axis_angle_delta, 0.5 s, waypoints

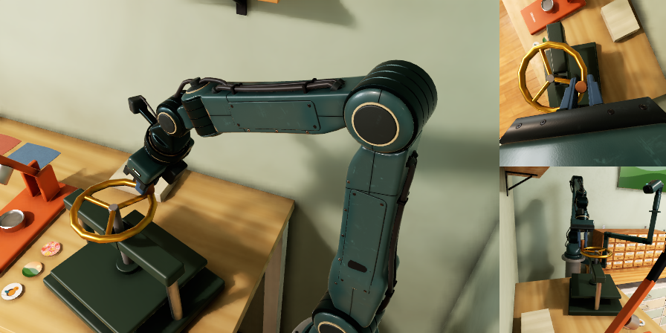R 341 218 262, 40 25 -88, 53 -85 0, 18. Camera -295 286 843, 69 -29 -66, -39 -92 0

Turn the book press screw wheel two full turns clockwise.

position: -7.4 2.2 -0.2; rotation: -0.03 0.03 1.00 9.6; gripper: 0.0
